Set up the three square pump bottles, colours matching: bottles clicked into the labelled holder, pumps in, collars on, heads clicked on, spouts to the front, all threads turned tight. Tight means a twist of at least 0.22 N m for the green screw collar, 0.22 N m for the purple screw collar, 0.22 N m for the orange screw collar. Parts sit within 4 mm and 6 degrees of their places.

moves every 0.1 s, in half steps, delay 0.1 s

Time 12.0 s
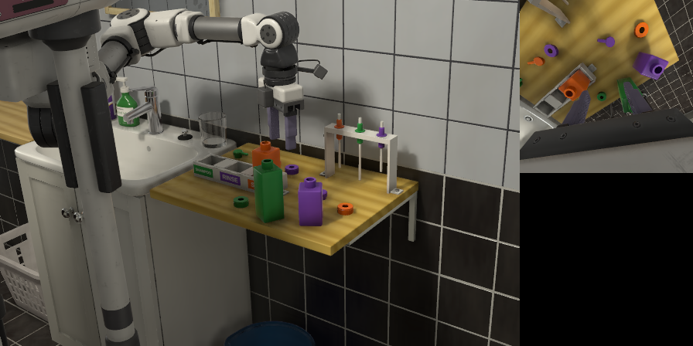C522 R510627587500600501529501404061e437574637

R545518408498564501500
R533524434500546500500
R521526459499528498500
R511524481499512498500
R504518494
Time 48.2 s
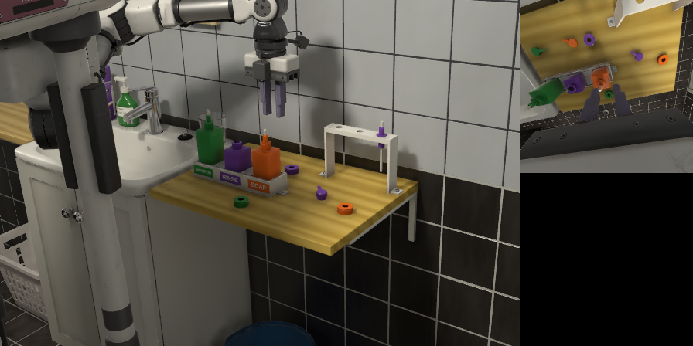C522 R508615610500600500577500436025e425567638

R633492486
R639494485
R639496485
R631500487
R620506487
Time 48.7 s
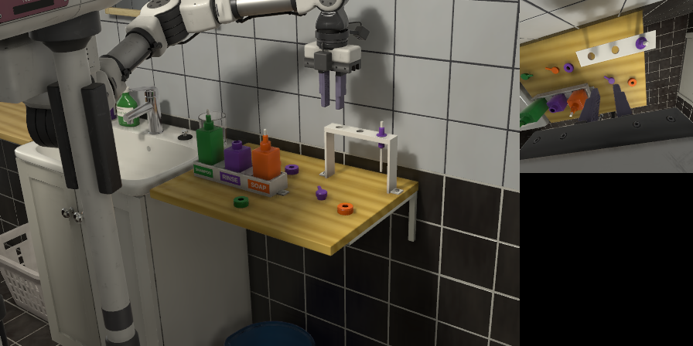C522 R541613606499600499577500436025e456567625

R600514490
R570522493
R541524498
R518522500
R507516501
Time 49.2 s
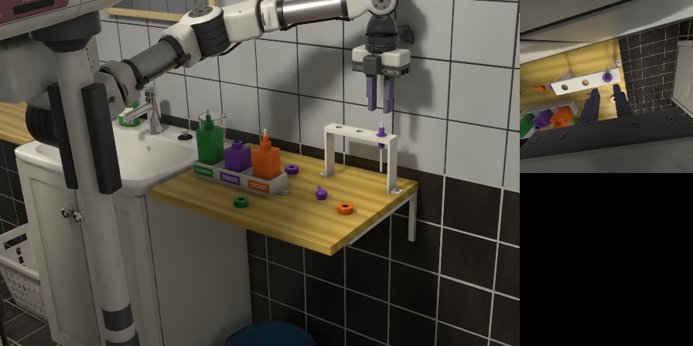C522 R560617604500600500577500436025e471571614

hold
hold
hold
R498516501
R499532503
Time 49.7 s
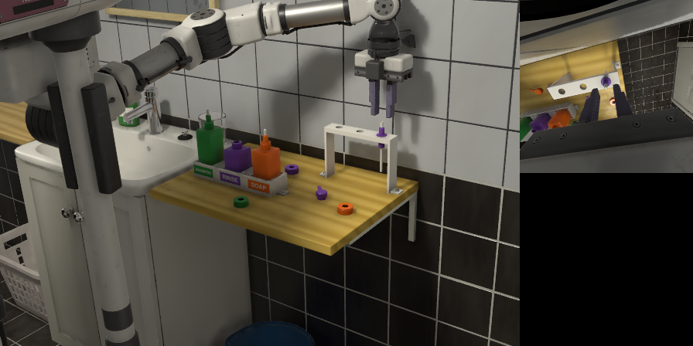C522 R560619604500600500577500436025e470572615

R499546503
R500546500500500500475
R500534500
R500516500
R500504500
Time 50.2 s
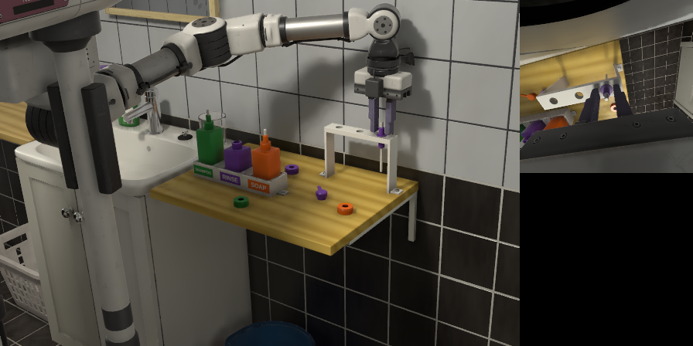C522 R560628604500600500577500436024e470576617

hold
hold
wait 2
R500486500
R500468500
R500438500
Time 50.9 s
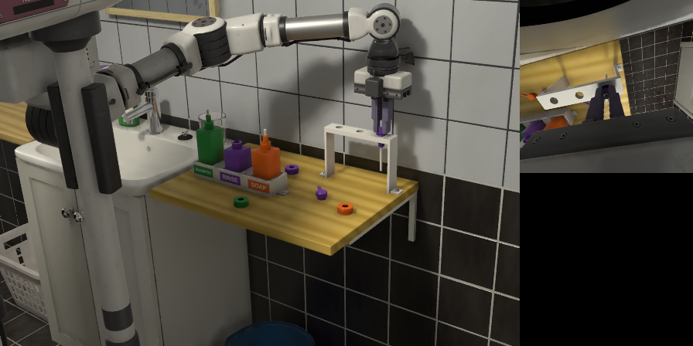C522 R560627604500600500577500436010e470576617

R500416500
R500398500
R499394498
R489406501
R474426506
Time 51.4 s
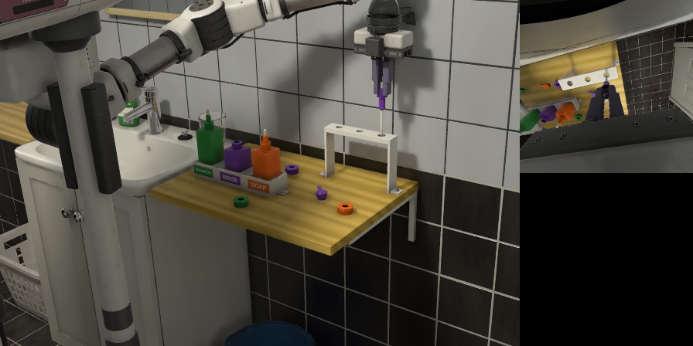C522 R560604605500600500577500436010e471567612

R449454513
R424478521
R397498526
R379512531
R369518531e373496573
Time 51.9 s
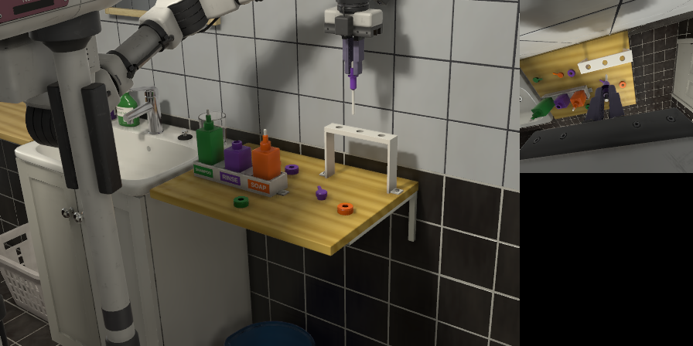C522 R543596609501600501577500436010e458560621

R365520533e370496562
R367518532
R367520532
R367520532
R370522533
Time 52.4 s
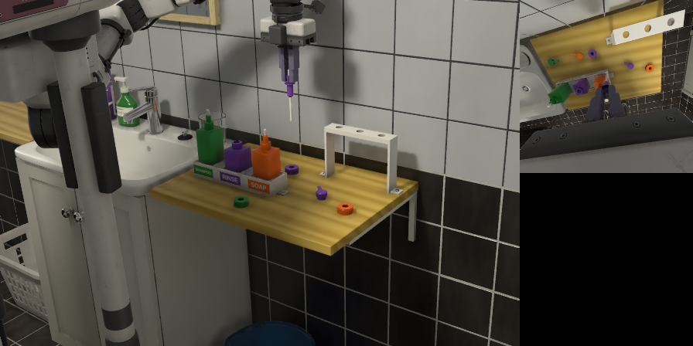C522 R506601618501600500577500436010e418561637

R379524531
R395528526
R422532517
R448532511
R475528508
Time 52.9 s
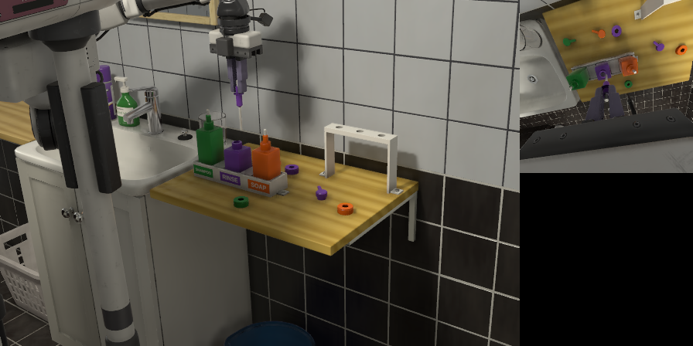C522 R483608624500600500577500436010e394567639

R491520504
R500510500
hold
hold
hold
R500512500
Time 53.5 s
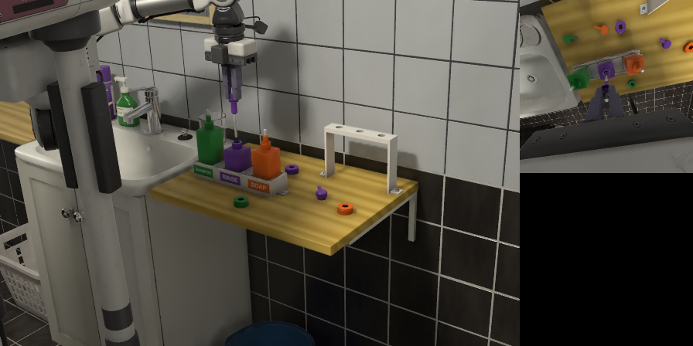C522 R482611624500600500577500436010e393569639

R500526500
R503552501
R503570501
R502570499
R500558500
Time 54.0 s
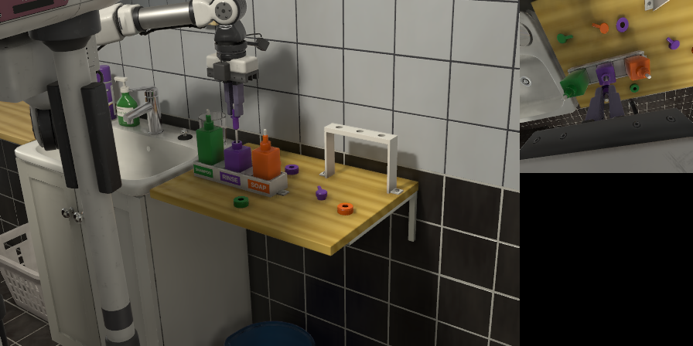C522 R482622624500600500577500436010e393573640

R498542501
R500534500
R500530500
R500528500
R500524500
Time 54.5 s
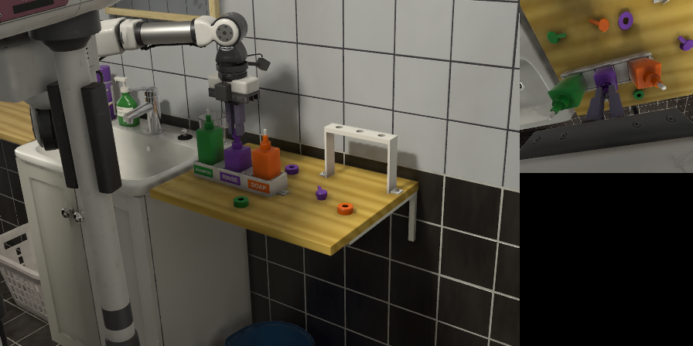C522 R482633624500600500577500436010e392579641

R500516500
R500508500
hold
R500502500501500502500
hold
hold
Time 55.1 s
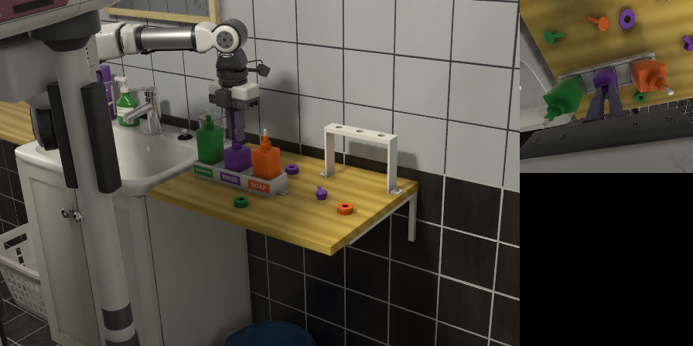C522 R482635624500600500577500436010e393580641

R500502500500500500515
hold
hold
hold
hold
hold
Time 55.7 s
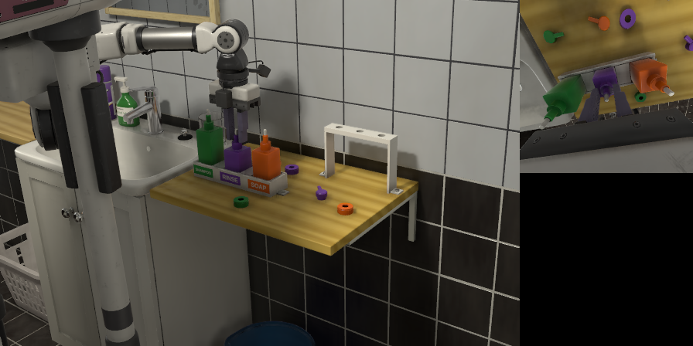C522 R482635624500600500577500436025e393580641

R500492500500500500521
R500482500500498500500
R500464500500494500500
R500446500500488500500
R506436495500476500500
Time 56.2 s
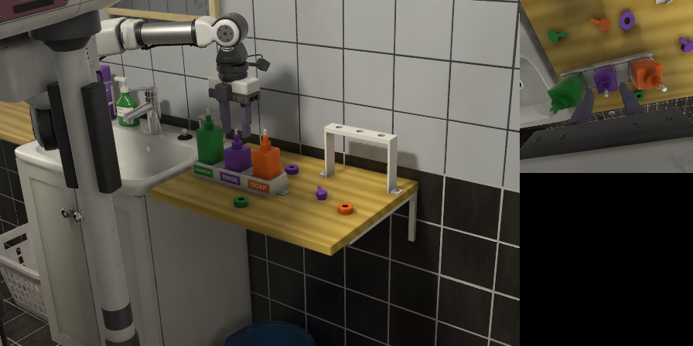C522 R482630624500600500579500438046e393578641

R519436484500460500500
R538450469500440500500
R559470452500420500500e564444490
R576494437500404500500
R588514425500392500500
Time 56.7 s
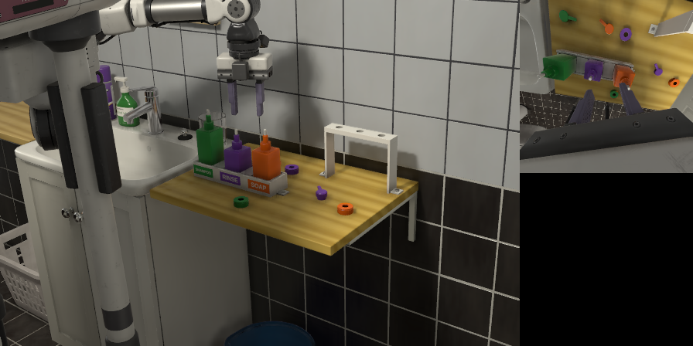C522 R493618615499600500600501492046e405564638

R591530421500386500500
R590542424501386497500e608492484
R589550427501386497500e610524490
R589556427499384498500e612546489
R588562425499384498500e612536476
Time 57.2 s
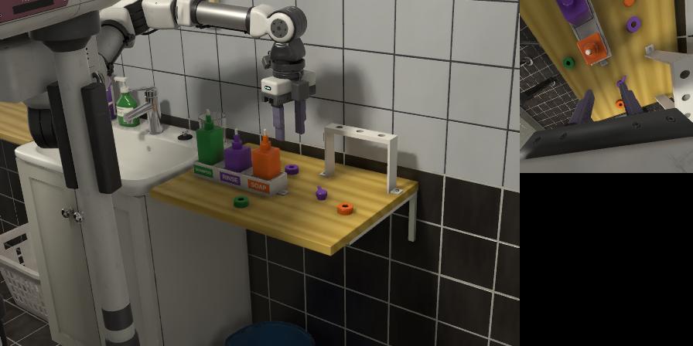C522 R516628596500600500562501579046e433564635

R588564425500384500500e608520462
R584562429502390499500e602510454
R573564439501404497500e590516455
R556564454501426497500e566524466
R537558471499450498500
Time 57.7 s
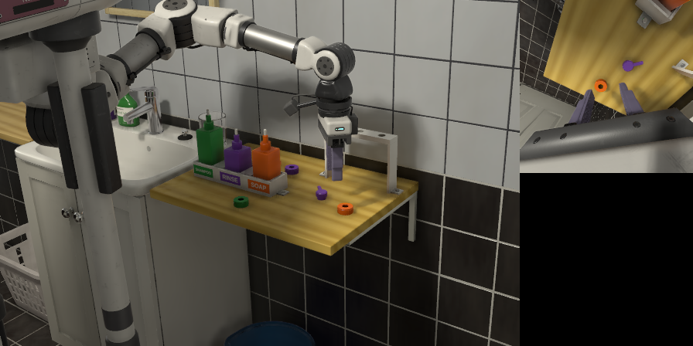C522 R534644579500600500480500598046e457568625

R522546485499472498500
R508530494500488500500
R501518497500496500500
R500508500
hold
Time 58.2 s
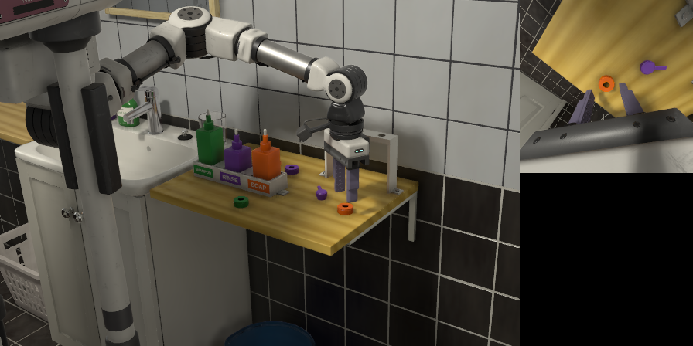C522 R537652577500600500467500594046e461572623

hold
R500512500
R499524498
R497536499
R497538499500500500460
R500528500499500498460
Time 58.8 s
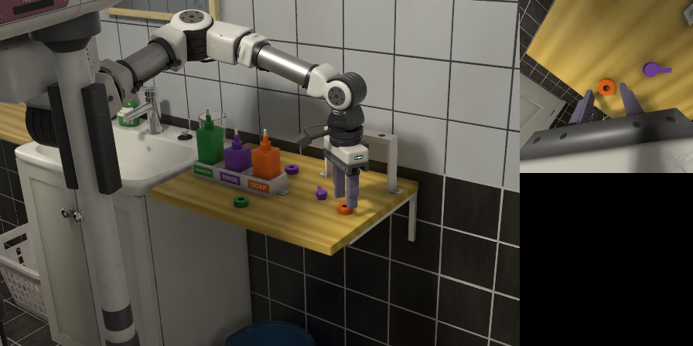C522 R537656577500600500467500595046e462574623

R502514499499500498460
hold
R500502500500500500465
hold
hold
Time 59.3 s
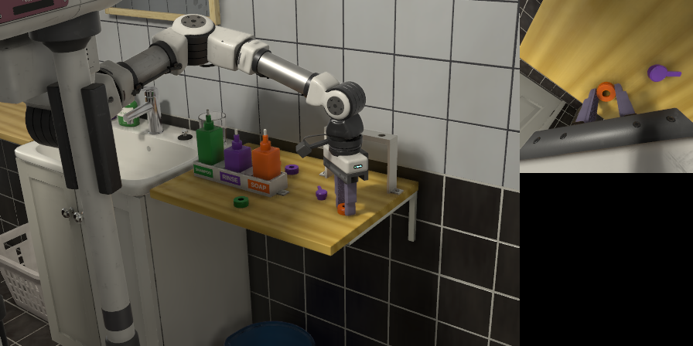C522 R537659577501600499467501594030e462576624

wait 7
R497492504500494500500
R492480506500484500500
R481462516500462500500
R467448529500442500500
R452436543500420500500
R440428551501404502500e424458532
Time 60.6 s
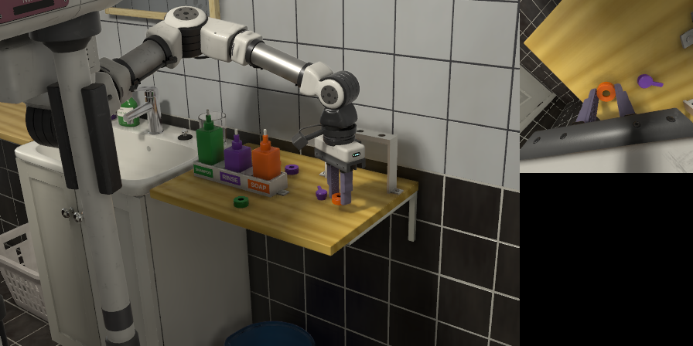C522 R532651581501600499440501580030e454568627

R432428557501392502500e412490544
R429428560501388502500e409494541
R428430563500388500500e406496536
R427428561501390502500e408500530
R429430560498390501500e410492520
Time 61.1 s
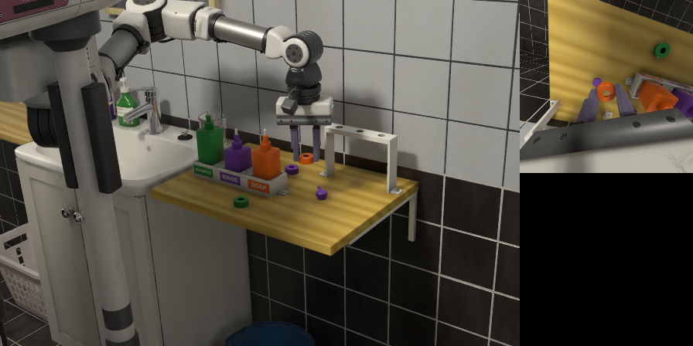C522 R515633596501600500400501499030e430565636

R431432559498392501500e410464505
R437444554501402502500e421472502
R448462545501418502500e438496505
R464486531500442500500e456506505
R476502520500462500500
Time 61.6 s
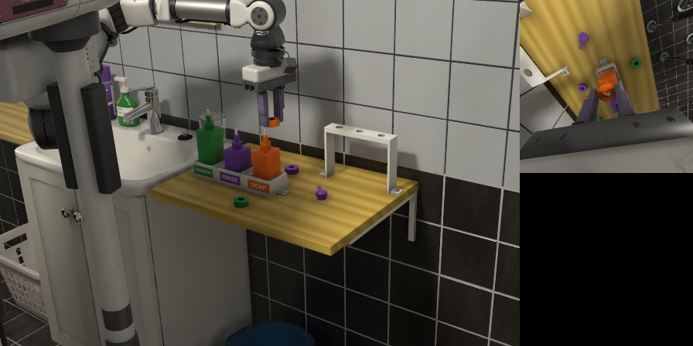C522 R500619609500600500433501426030e412561638

R489510510500482500500
R497514504
hold
R500504500
hold
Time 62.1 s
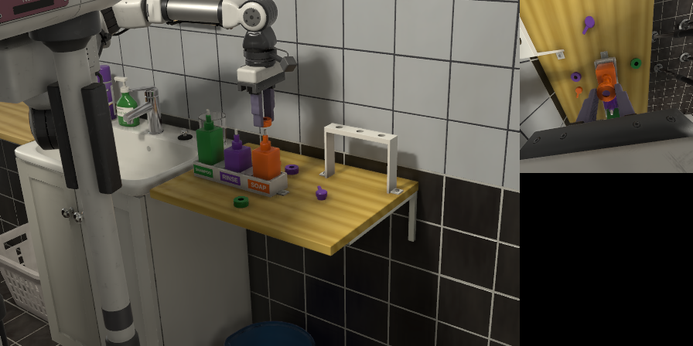C522 R498621611500600500442501418030e410562638

hold
R500508500500498500500
R500516500500496500500
R502532499500496500500
R502542499500496500500
R502544499
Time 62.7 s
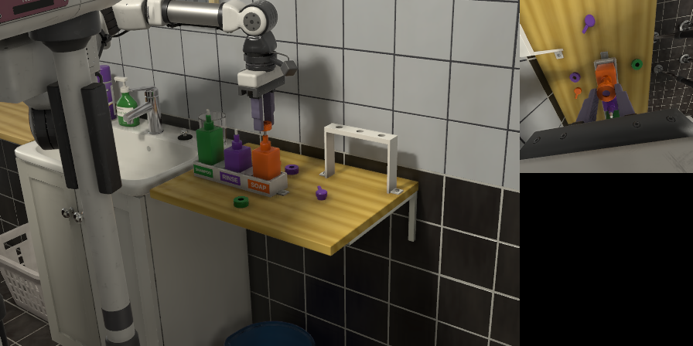C522 R498626611500600500444501417030e411564638

R500536500
R500524500
R500516500
hold
hold
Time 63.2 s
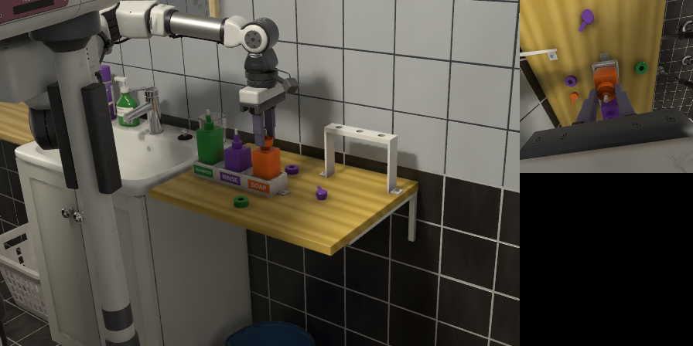C522 R498633611500600500445501417030e411566639

R501502502500524500500
R501502502500552500500
R501504502500584500500e500530509
R503504501500608500500
R503504501499622503500
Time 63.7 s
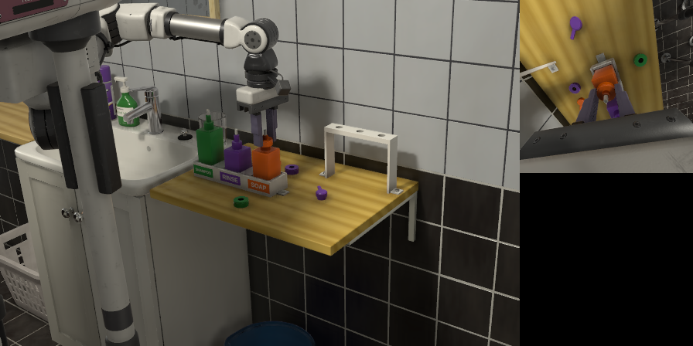C522 R498633611501600500422501438030e411568640

R503504501501626502500
R501504502500626500500
R501504502501626502500e505532506
R503504501501626502500
R503504501501626502500
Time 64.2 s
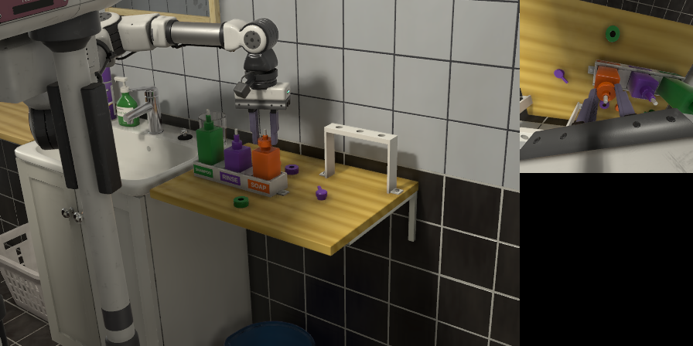C522 R498633611501600500412501548030e412578642

R503504501501626502500
R501504502501626502500
R501504502501626502500e506526504
R503504501501626502500
R503504501501626502500
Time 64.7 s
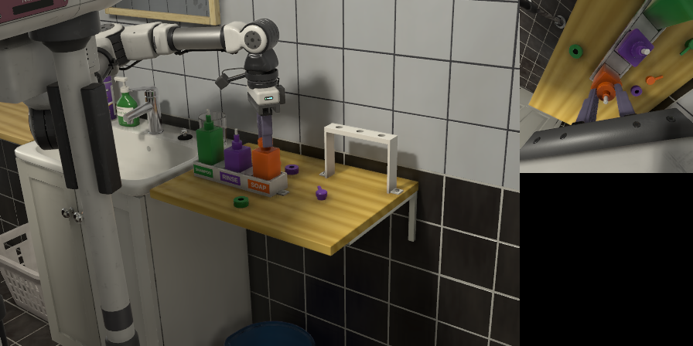C522 R498633611500600499490501600030e412582643

R500504500502626499500
R500504500500626500500
R500504500500626500500
R500502500500626500500
R502502499500626500500e502492499
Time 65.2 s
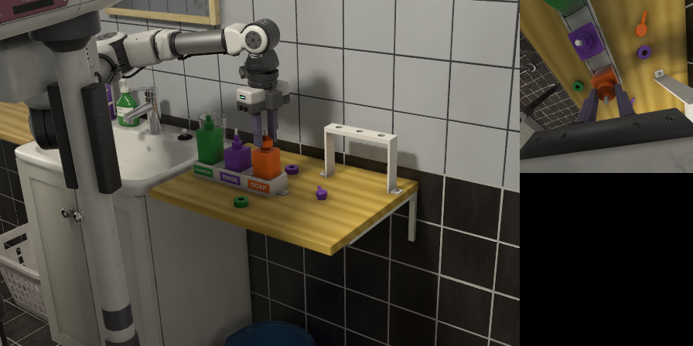C522 R498633611500600499583500556030e414587643

R500504500500626500500
R500504500500626500500
R501504502500626500500
R500504500500626500500
R500502500500626500500e500498500
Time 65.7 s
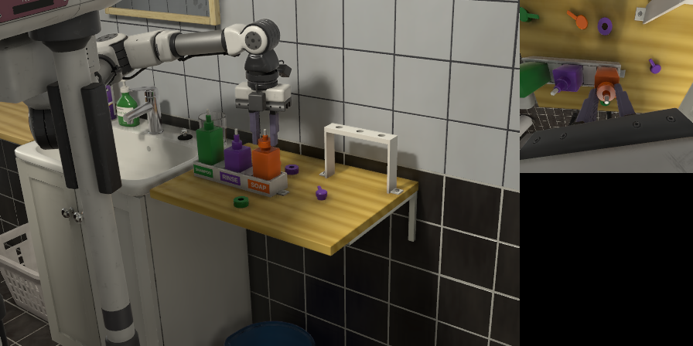C522 R498633611500600500583500444030e414588643

R501502502500626500500e493476499
R501502502500624500500
R501502502500620500500
R501502502498600501500
R500502500500574500510e507528501
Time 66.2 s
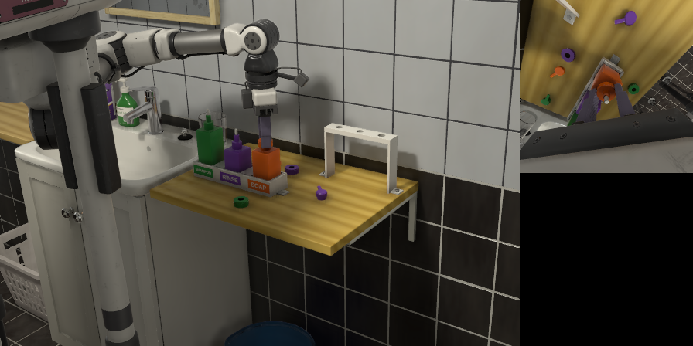C522 R498633611500600500501500400030e413586643

R500502500500540500500
hold
hold
R501500502500496500500
R501500502500480500500
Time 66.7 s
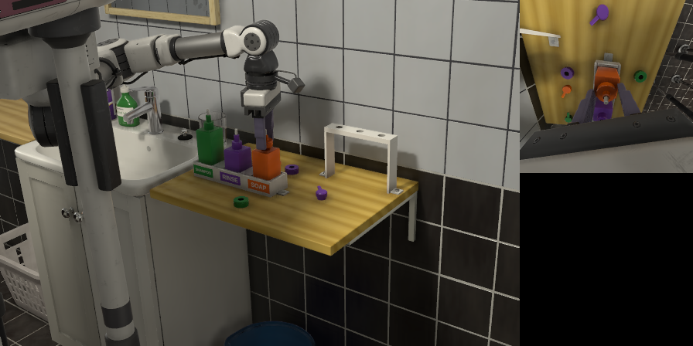C522 R498634611500600500467500406040e414590643

R500500500500458500500
R500500500500424500500
R500500500500398500500
R500500500500380500500
R499500498500376500500
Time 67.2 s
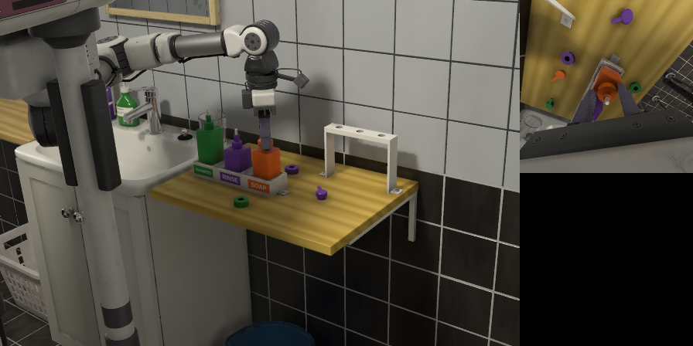C522 R498634611500600500514500401040e414588643

R500500500500374500500
R500500500500374500500
R500500500500374500500
R500500500500374500500
R500500500500374500500
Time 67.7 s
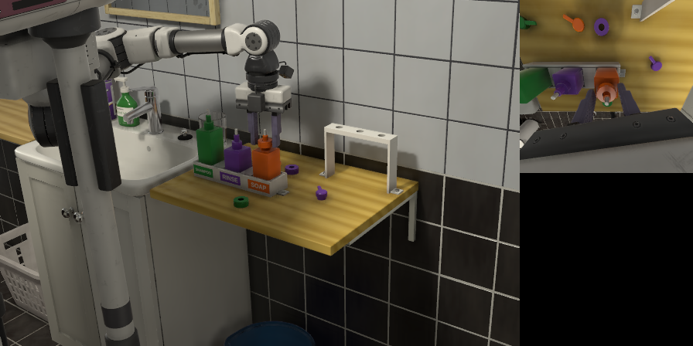C522 R498634611499600500597501477040e413582643

R500500500502374499500e496486497
R500500500502374499500
R500500500500374500500
R500498500499374498500
R500500500499374498500
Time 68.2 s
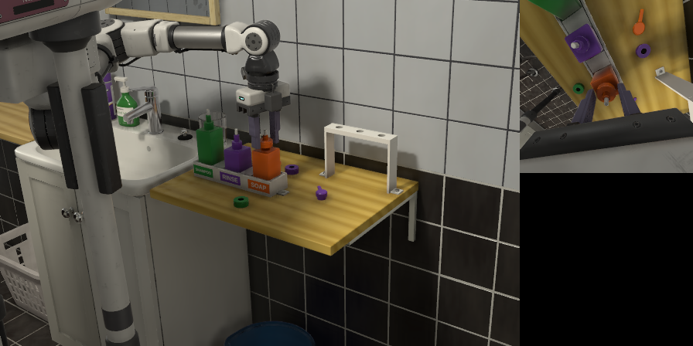C522 R498634611500600500573500568040e412578642

R500500500500374500500
R502500499500374500500
R502500499502374499500
R500500500502374499500
R500500500500374500500
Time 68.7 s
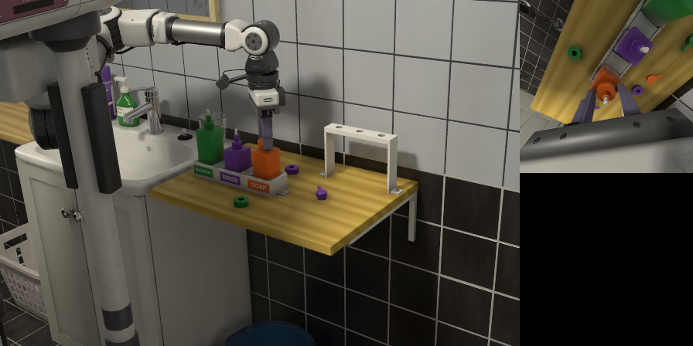C522 R498634611500600500473500596040e412571641

R500500500500374500500e500472491
R500498500500374500500e500488496
R500500500500374500500e501506502
R500500500500374500500
R500500500500374500500e500498500
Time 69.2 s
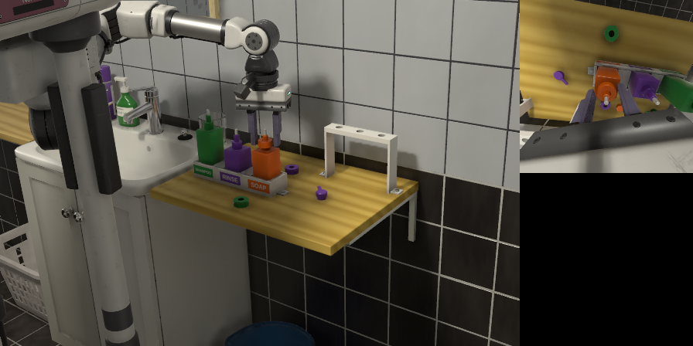C522 R498634611500600500400500509040e412565639

R500500500502376499500e500500500
R500500500500382500460
R500500500500406500500
R500498500500434500500
R500500500500466500500
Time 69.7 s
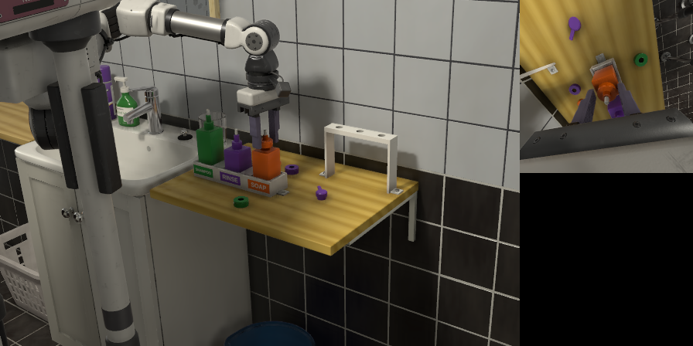C522 R498634611500600500431500428040e412563638

R500502500500486500500
Re501506502
hold
hold
hold
